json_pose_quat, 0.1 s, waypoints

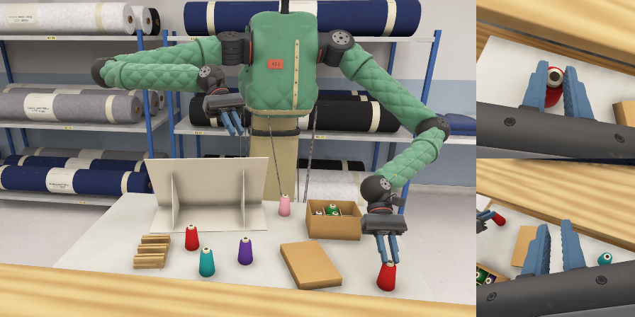R 774 -225 410, 74 35 -58, 43 -90 0, 14. L 915 188 92, 80 -5 -60, -6 -100 0, 18. Base. Camera 1626 -236 653, -93 2 -36, 2 100 0
{"right": {"position": [0.774, -0.225, 0.410], "rotation": [0.104, -0.866, -0.195, -0.449], "gripper": 0.014}, "left": {"position": [0.915, 0.188, 0.092], "rotation": [0.015, 0.893, -0.029, 0.448], "gripper": 0.018}, "base": [0.000, 0.000, 0.000]}

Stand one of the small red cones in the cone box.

{"right": {"position": [0.774, -0.224, 0.410], "rotation": [0.103, -0.865, -0.198, -0.450]}, "left": {"position": [0.915, 0.189, 0.129], "rotation": [0.018, 0.893, -0.032, 0.449], "gripper": 0.000}}
